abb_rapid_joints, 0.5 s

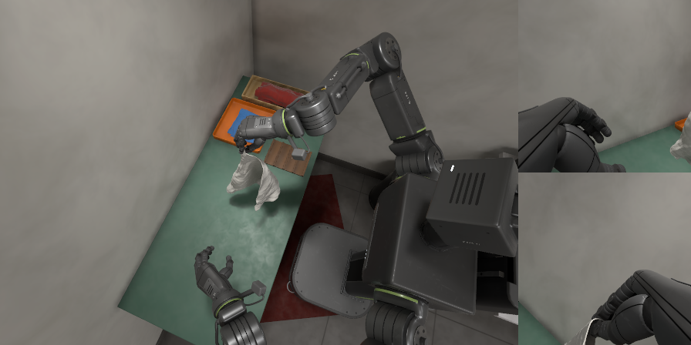R joints 125 39 -91 112 74 -68 74, 516 -50 1223, 31 23 -92, 93 14 34, 0, tips 12 32 105, 17 41 105, 4 40 106, -10 39 103, -23 40 92. L joints 128 78 -114 124 90 -37 58, 487 195 1122, 15 -61 -78, -98 4 -22, 35, tips 13 -15 105, 17 -63 106, 3 -63 106, -10 -64 102, -23 -66 92. Torso joints 675. Base. Camera 371 216 1783, 14 -37 -92, -94 -35 -1
T_ROB_R: MoveAbsJ [125.3,38.9,-91.2,111.5,73.8,-68.0,74.1], vmax, fine, tool0;
T_ROB_R: g_MoveTo 0.0;
T_ROB_R: Set_thumb [11.9,31.5,105.5];
T_ROB_R: Set_index [17.0,41.1,105.1];
T_ROB_R: Set_middle [4.5,40.1,105.9];
T_ROB_R: Set_ring [-10.3,38.6,102.5];
T_ROB_R: Set_little [-23.2,39.7,91.5];
T_ROB_L: MoveAbsJ [128.1,78.1,-114.2,124.0,90.4,-37.0,58.1], vmax, fine, tool0;
T_ROB_L: g_MoveTo 35.2;
T_ROB_L: Set_thumb [12.7,-15.4,104.7];
T_ROB_L: Set_index [17.3,-62.9,105.8];
T_ROB_L: Set_middle [3.5,-63.4,105.5];
T_ROB_L: Set_ring [-10.1,-63.6,102.4];
T_ROB_L: Set_little [-23.4,-65.5,91.8];
Set_torso [674.8];
Set_base [0.0,0.0,0.0];

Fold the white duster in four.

T_ROB_R: MoveAbsJ [125.3,38.5,-91.1,111.4,73.8,-68.2,74.4], vmax, fine, tool0;
T_ROB_R: Set_thumb [14.9,57.0,94.6];
T_ROB_R: Set_index [16.2,27.7,99.4];
T_ROB_R: Set_middle [3.9,32.7,101.7];
T_ROB_R: Set_ring [-10.3,38.5,102.5];
T_ROB_R: Set_little [-23.2,39.6,91.5];
T_ROB_L: MoveAbsJ [106.5,82.4,-111.5,116.9,141.3,-21.0,11.5], vmax, fine, tool0;
T_ROB_L: g_MoveTo 35.3;
T_ROB_L: Set_thumb [12.5,-14.8,104.7];
T_ROB_L: Set_index [17.7,-62.1,106.2];
T_ROB_L: Set_middle [3.4,-64.0,105.4];
T_ROB_L: Set_ring [-10.1,-63.8,102.5];
T_ROB_L: Set_little [-23.3,-65.6,91.8];
Set_base [-0.1,-0.1,0.0];
